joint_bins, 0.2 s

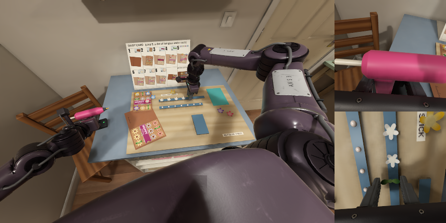R joints 96 51 -113 78 -72 7 42, 538 -363 45, 0 0 -100, 97 -26 0, 35. L joints 38 71 -61 130 -16 -56 93, 529 206 136, 84 -3 -55, -4 -100 0, 47. Torso joints 699. Base. Head -23 55. Camera 122 -29 599, 53 -22 -82, -38 -92 0

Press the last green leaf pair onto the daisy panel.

133 123 126 152 129 124 148 73 128 128 128 128 128 128 128 107 128 128 128 128 128 128
